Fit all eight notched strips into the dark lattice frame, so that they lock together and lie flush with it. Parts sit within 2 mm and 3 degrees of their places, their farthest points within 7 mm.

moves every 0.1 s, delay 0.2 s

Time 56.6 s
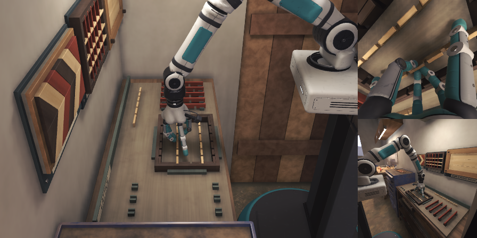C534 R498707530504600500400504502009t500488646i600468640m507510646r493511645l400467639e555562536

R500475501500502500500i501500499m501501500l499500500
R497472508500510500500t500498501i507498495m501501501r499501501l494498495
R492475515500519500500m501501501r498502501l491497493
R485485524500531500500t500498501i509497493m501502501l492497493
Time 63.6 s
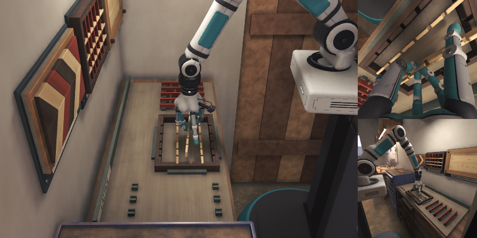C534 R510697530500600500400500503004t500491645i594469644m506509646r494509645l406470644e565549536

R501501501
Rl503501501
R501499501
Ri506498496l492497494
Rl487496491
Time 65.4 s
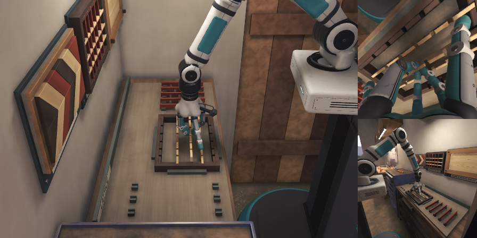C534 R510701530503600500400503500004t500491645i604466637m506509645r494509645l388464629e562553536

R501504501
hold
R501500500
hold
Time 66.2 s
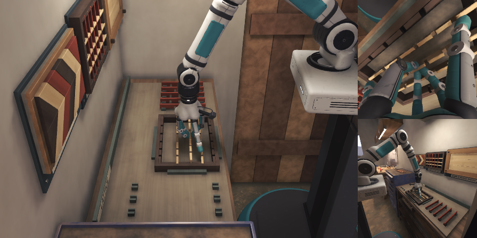C534 R510704530504600500400504500004t500491645i604466637m506509645r494509645l388464629e561554535

R501506501m501501500r499501500
R501502501t500500499m501500499
R501499501t500500499i499500501m501500499r499500499
R501498501t500498499m502502499r499502499
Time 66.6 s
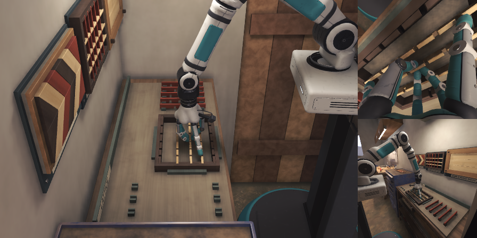C534 R510707530504600500400504500009t500489646i605466636m507511646r493510646l388464629e559557535

R501495501m501502500
R501485501
R501475502500499500500t500498501i503499498r499501501
R500472508500494500500t500498501i506498495
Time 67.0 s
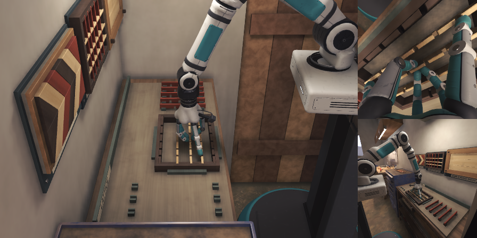C534 R510706530504600500400504500012t500487645i604466637m508512645r492512645l388464629e560555536

R499475517500487500500t500498501i506498495m501501501r499501501l500500501
R497484530500478501500t500498501l499500500
R495493541500470502500i504499496l500500501
R494498546499466501500i503499497l499500500
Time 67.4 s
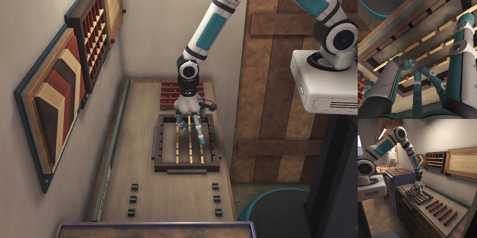C534 R509695535503600501401503486015t500485646i609464633m509513646r491513646l388464629e566548540

R494499547499465501500
R495499547500465501500i504499496
R495499547500465501500
R494499547500465501500l499499499
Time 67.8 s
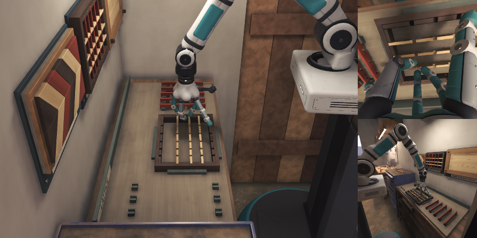C534 R507695555501600500420501441016t500484646i610464632m509513646r491513646l388464630e565549550

R495500547500465501500
R494500546500465500500
R495502544500466500500
R496506537500471500500
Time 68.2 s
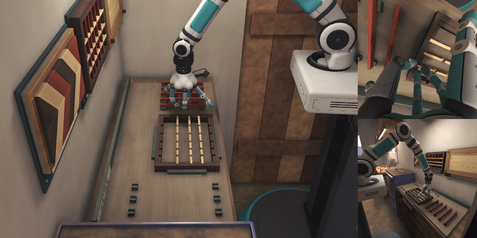C534 R504695575500600500460500409016t500484646i610464632m509513646r491513646l387463629e565552560

R497511529501478500500
R498512517501487501500
R500511507500494501500
R501506501
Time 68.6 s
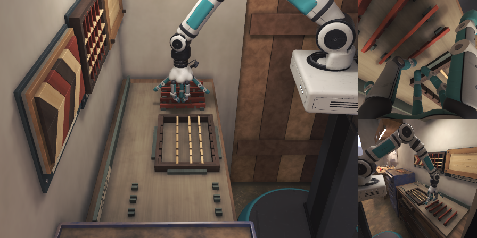C534 R502698589500600500497500400016t500484646i610464632m509513646r491513646l387463629e563557567

hold
R500499500501500500500
hold
R501499500
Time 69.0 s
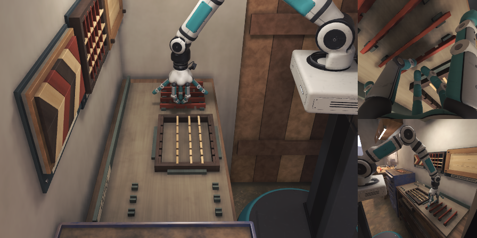C534 R502701590500600500500500400016t500484646i610464632m509513646r491513646l387463629e562559568

hold
R501501500
R500503500
R500506500
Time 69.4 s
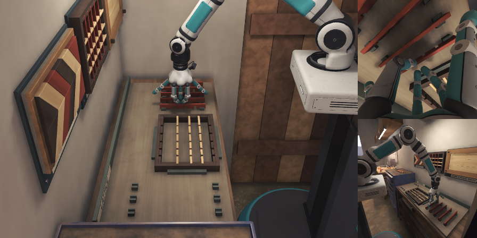C534 R502701590500600500500500400016t500484646i610464632m509513646r491513646l387463629e562559568

R501508500
R501508500
R501505500
R501502500
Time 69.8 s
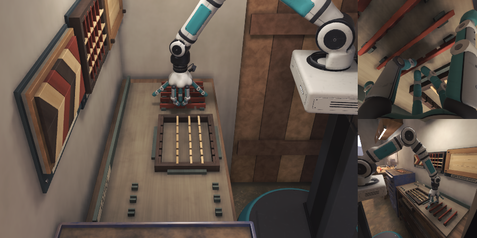C534 R502705590500600500500500400016t500484646i610464632m509513646r491513646l387463629e560561568

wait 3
Rt500503500i503499497m499498500r501498500
R501500501t500505500m498496500r502497500
hold
R501500500t500505500m497496500r502496500
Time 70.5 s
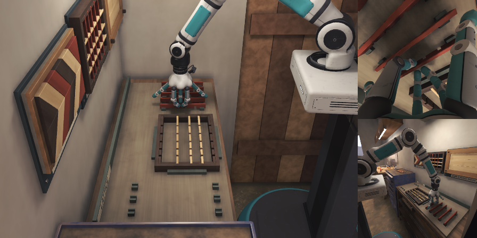C534 R502705590500600500500500400015t500485646i610464632m509513646r491513646l387463629e560562568

Rt500505500m497496500r502496500
R501499500t500499500m500500499r503496500
R501493500t500506496i502499498m496495496r503496497l501500501
R501486499t500518488i499500500m490487490r509488490l503501503
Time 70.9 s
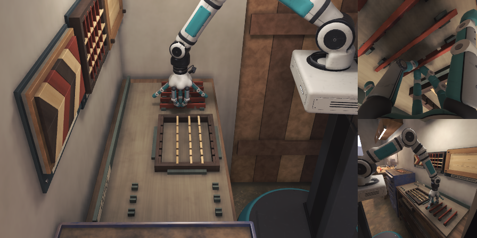C534 R502705590500600500500500400008t500489648i610464631m507510648r493510647l387463629e560562568

R501477492t500528479i496501503m485480483r514481482l506502505
R502472481t500528478i494502505m485479482r515480482l507503507
R503477463t500521482i495502504l506502505
R505486448t500520483i497501502l506502505
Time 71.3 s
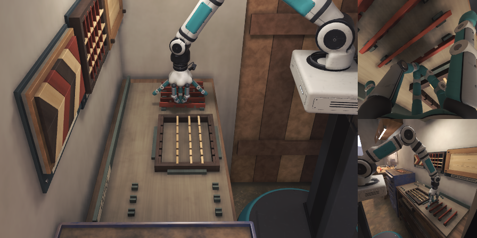C534 R502699588500600500500500400000t500496643i606466636m505505644r494505644l391464633e563555565

R505494440t500495504i511497491m500502502r501502502l493498494
R505498440t500497504m499500502r502501502
R505504448m498500502r502500502
R504508460t500502502m496497503r504497502
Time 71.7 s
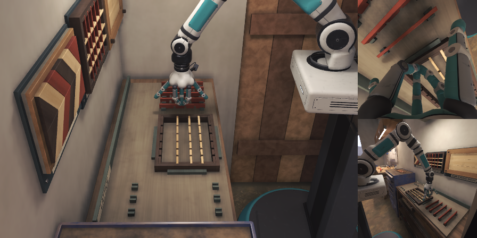C534 R503694565500600501500501400000t500495644i603467638m506506645r493506645l393465634e565550552

R502511477m495496502r505495502
R502510490t500512493i500499500m491490492r509490492l501500501
Rt500522484i497501503m484480484r516481484l504501504
R501501500t500523483i494502505m483479484r517480483l507502506
